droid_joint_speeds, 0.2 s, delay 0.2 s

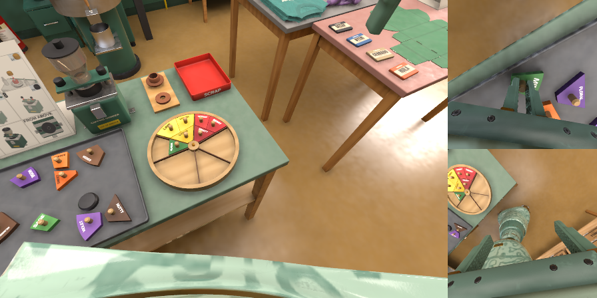R joints 134 46 -92 110 -103 132 -160, 361 -197 1285, 0 0 -100, 0 -100 0, 110. L joints -20 58 42 47 91 -95 -132, 138 765 833, 2 -2 -100, 98 -21 2, 13. Torso joints 374. Base. Camera 122 6 1396, 53 4 -85, 8 -100 0

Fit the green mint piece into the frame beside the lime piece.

[0.00, 0.00, 0.00, 0.00, 0.00, 0.00, 0.00, 0.00, -0.30, 0.04, 0.31, 0.34, 0.24, -0.37, 0.31, 1.00, 0.000, 0.000, 0.000, 0.00]
